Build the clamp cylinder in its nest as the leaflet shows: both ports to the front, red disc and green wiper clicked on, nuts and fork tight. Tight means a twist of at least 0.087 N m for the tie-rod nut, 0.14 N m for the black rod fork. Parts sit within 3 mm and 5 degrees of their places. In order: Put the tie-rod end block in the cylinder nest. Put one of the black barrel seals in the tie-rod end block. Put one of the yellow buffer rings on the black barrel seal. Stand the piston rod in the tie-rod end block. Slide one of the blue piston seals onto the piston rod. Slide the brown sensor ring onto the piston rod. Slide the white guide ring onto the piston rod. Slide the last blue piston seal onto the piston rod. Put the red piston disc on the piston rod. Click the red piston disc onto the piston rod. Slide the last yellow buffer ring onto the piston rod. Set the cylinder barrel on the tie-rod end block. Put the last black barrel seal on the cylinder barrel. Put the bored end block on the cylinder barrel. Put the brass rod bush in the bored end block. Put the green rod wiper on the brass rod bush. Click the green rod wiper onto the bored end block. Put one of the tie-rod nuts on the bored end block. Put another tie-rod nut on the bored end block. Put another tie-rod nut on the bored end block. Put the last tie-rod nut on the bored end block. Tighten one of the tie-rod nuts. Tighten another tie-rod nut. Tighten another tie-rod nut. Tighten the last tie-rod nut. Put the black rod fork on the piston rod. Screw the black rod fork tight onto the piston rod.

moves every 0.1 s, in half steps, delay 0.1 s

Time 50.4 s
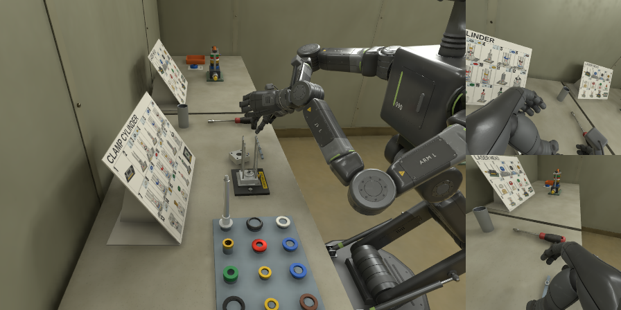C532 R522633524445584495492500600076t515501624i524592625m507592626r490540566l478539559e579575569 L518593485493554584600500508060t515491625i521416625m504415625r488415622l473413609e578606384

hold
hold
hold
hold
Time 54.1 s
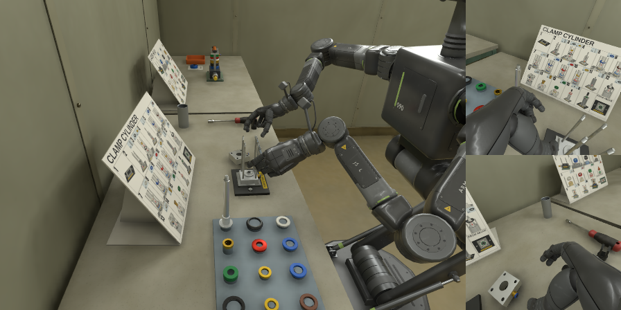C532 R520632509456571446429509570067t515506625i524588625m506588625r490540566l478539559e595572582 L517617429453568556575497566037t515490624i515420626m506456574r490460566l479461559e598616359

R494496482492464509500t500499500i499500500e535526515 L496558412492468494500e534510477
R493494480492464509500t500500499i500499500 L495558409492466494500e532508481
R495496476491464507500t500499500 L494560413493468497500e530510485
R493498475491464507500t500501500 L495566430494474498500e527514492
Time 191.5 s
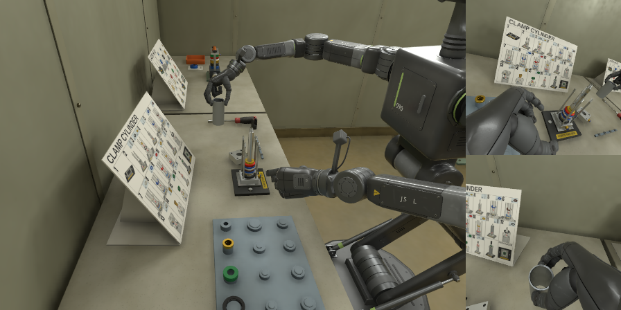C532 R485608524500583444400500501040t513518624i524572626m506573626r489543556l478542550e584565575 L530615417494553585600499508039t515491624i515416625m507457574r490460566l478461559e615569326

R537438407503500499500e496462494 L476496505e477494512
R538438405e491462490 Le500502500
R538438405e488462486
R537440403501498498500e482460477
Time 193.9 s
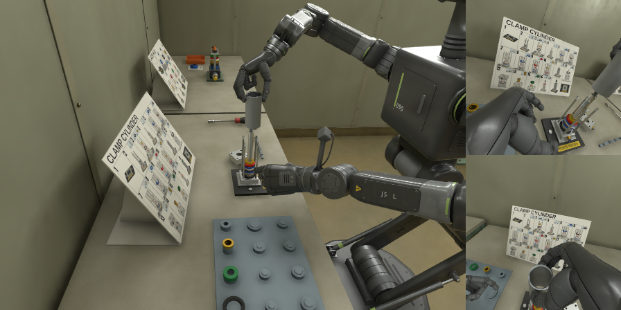C532 R512576455501585448400502500040t514517624i524572626m506572626r489543556l478542550e570537552 L524615418493553585600500508039t515491624i515416625m507457574r490460566l478461559e608569329

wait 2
R501516503499500502500
R498536504498502504500e497512503
R500556504e494522504
R501564503e492526503
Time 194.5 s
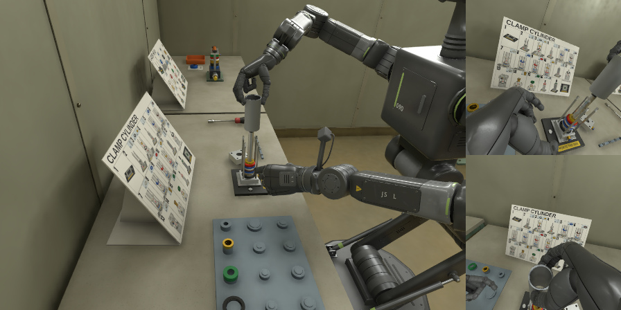C532 R511580455500585448400500500040t514517624i524572626m506572626r489543556l478542550e570538552 L524615418493553585600500508039t515491624i515416625m507457574r490460566l478461559e608569329

R502576501e488536502
R502582501e488538502
R504586502e487544499 Le497494501
R501580503e489544500
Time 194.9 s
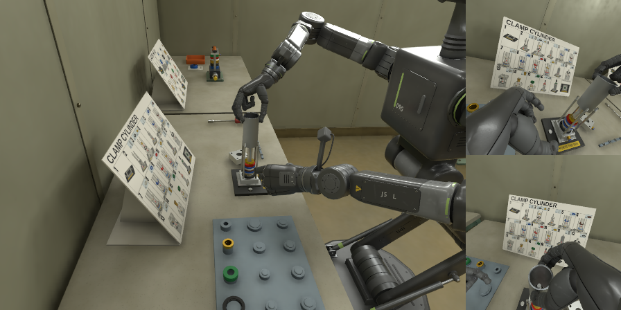C532 R511595455500585447400500501040t514517624i524572626m506572626r489543556l478542550e568545552 L524615418493553585600500508039t515491624i515416625m507457574r490460566l478461559e608569329

R502552501e492532499
R502520501e496512498
hold
hold
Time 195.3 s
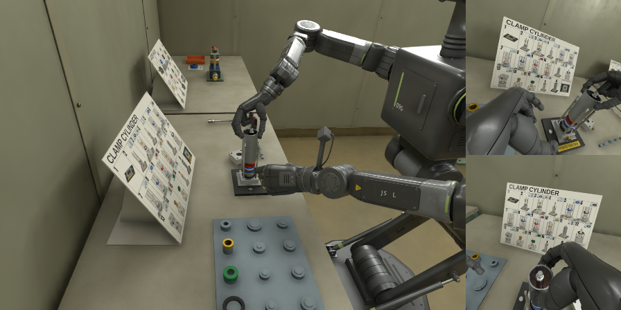C532 R511607455500585447400500501040t514517624i524572626m506572626r489543556l478542550e566551552 L524615418493553585600500508039t515491624i515416625m507457574r490460566l478461559e608568329

hold
R504498502
R504500500497498501500
hold
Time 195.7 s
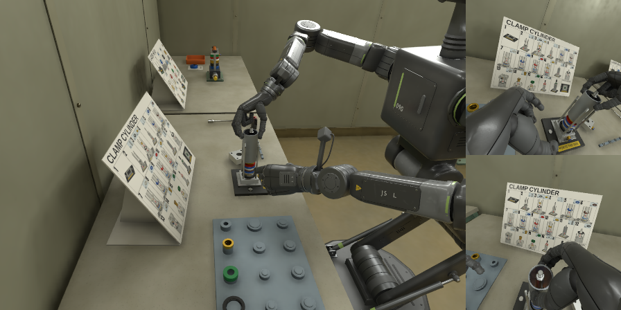C532 R511607455500585447400500501040t514517624i524572626m506572626r489543556l478542550e566551552 L524615418493553585600500508039t515491624i515416625m507457574r490460566l478461559e608568329

hold
hold
R502500501
R502504501502502501500
R502508501
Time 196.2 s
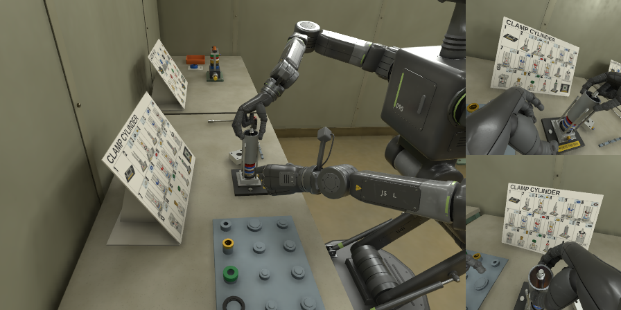C532 R512607454500584446400500500040t514517624i524572626m506572626r489543556l478542550e566552552 L524615418493553585600500508039t515491624i515416625m507457574r490460566l478461559e608568329

R504510502
R503512503
R501512503
R501512503
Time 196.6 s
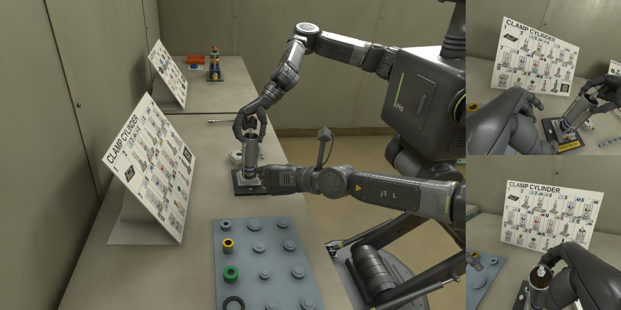C532 R512610455499585447400499501040t514517624i524572626m506572626r489543556l478542550e566553552 L524615418493553585600500508039t515491624i515416625m507457574r490460566l478461559e608568329

R502512501
hold
R502500501
hold
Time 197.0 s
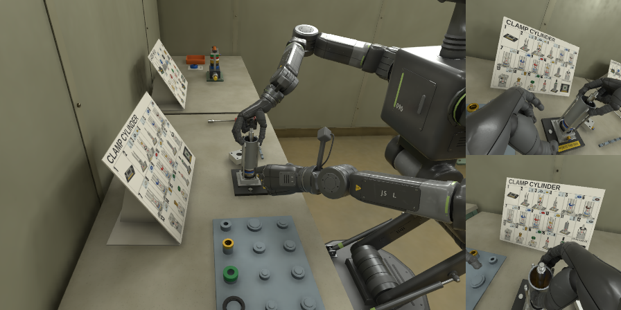C532 R511612454499585447400499501040t514517624i524572626m506572626r489543556l478542550e566555552 L524615418493553585600500508039t515491624i515416625m507457574r490460566l478461559e608568329

hold
R504508502
R504518502500498500500
R504526502
R501524503
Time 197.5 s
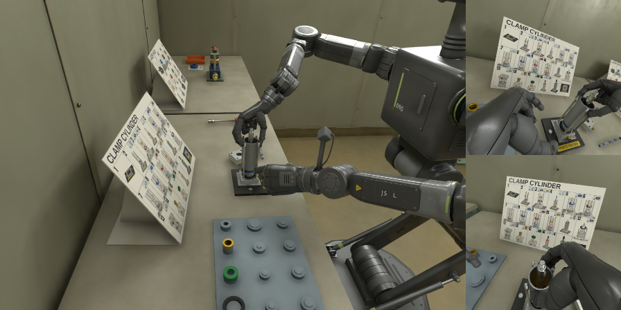C532 R512614454499585447400500500040t514517624i524572626m506572626r489543556l478542550e565556552 L524615418493553585600500508039t515491624i515416625m507457574r490460566l478461559e608568329

R502520501
R502516501e497508497
R502512501e498500495
R502510501t502517497i499491498m500491497e499500497
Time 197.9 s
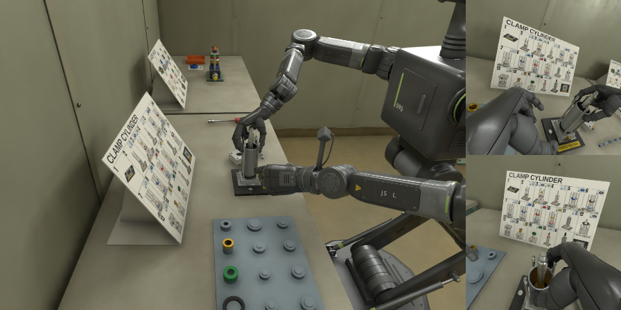C532 R512619454500585447400499500040t514517624i524572626m506572626r489543556l478542550e565559552 L524615418493553585600500508039t515491624i515416625m507457574r490460566l478461559e608568329

R502504501t501506499i500497499m500497499e499504497
Rt500499500i500501500m500501500
Rt500499500i500502500m500501500
Rt500499500i500502500m500502500
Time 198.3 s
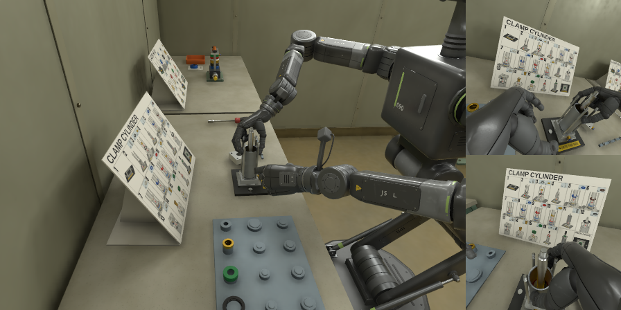C532 R512621454500585447400499500042t515516624i524572626m506573626r489543556l478542550e565560551 L524615418493553585600500508039t515491624i515416625m507457574r490460566l478461559e608568329

Rt500498500i500502500m500502500
Rt500495500i500507500m500507500r500499501l500499501
Rt500491500i500512500m500511500r500499504l501497503
Rt500493500m500510500l500499504
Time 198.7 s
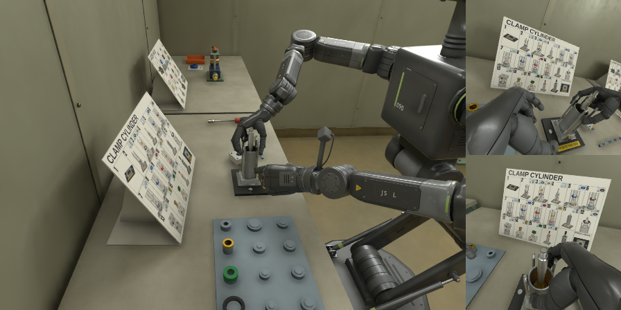C532 R512621454500585447400499500051t514512624i524577626m506578626r490542557l478541551e565560551 L524615418493553585600500508039t515491624i515416625m507457574r490460566l478461559e608568329

Rt501497500r500499507l500499503
Rl500500506
Rr500499505l501499504
Rl501500504
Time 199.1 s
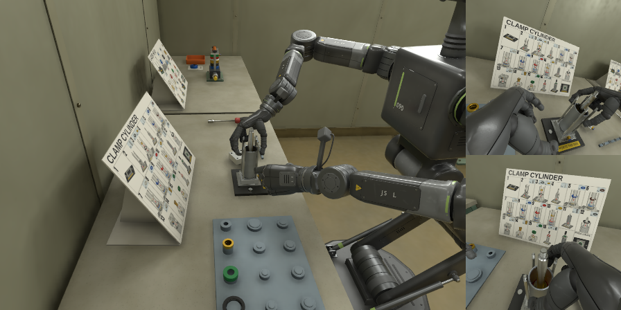C532 R512621454500585447400500500064t515507624i524586626m506586626r490541564l478539557e565560551 L524615418493553585600500508039t515491624i515416625m507457574r490460566l478461559e608568329

hold
hold
R502490510 L497500488497498501500
R502482516 L493504475496498500500e501476498
R502476520 L491506466496498500500e500464500
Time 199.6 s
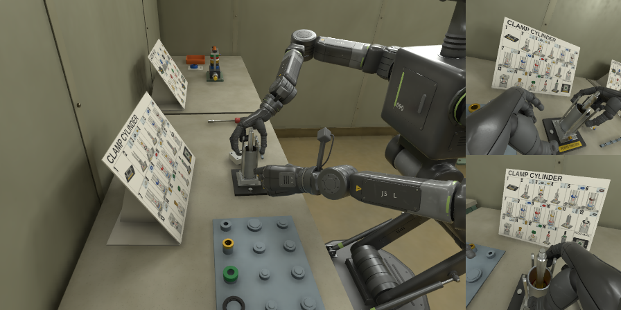C532 R512620455500585447400500500064t515507624i524586626m506586626r490540566l479539559e565559552 L524615416492553584600500509039t515491624i515416625m507457574r490460566l478461559e608567329

R502476520 L490506463496498498500
R501476522 L489504465496498498500e519524491
R504476532498500499500 L488506458496498500500e531556483
R505470561494498499500 L485518428493498497500e541574481
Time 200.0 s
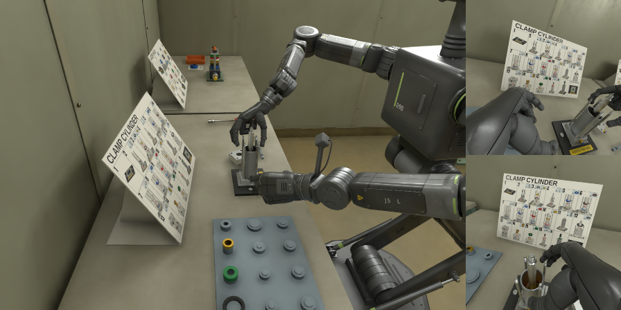C532 R512616460500585447400500500064t515507624i524586626m506586626r490540566l479539559e567557555 L521617410491556583599500511039t515491624i515416625m507457574r490460566l478461559e607561329

R509468586487498499500 L475514407489496500500e534546486
R513484597477496499500t500501500m500499500 L470518398489494500500e525536491
R516504585467494497500 L469520400489494500500t500499500i500501500
R518516575462492497500t500506500i499498500m500497499 L467522399489494500500
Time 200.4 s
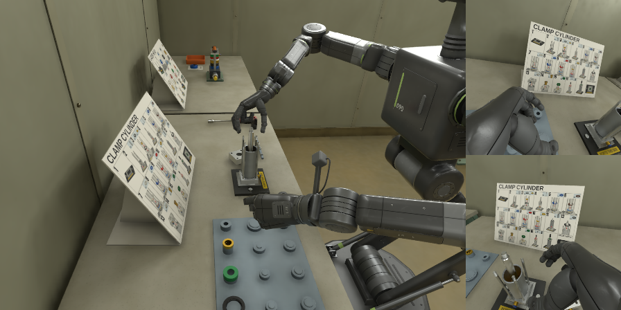C532 R513611475501578438400500498063t515508624i524586626m506586626r490540566l479539559e578556569 L516621390489561579599499514039t515491624i515416625m507457574r490460566l478461559e615573326

R518518564464492498500t500501500m500499500 L471520405490494498500
R514512549470494500500t500504500m500497500 L478514425492496499500
R508508538476498501500t500498500m501500500 L482510440494496499500
R506508531480498500500 L485508452494498499500
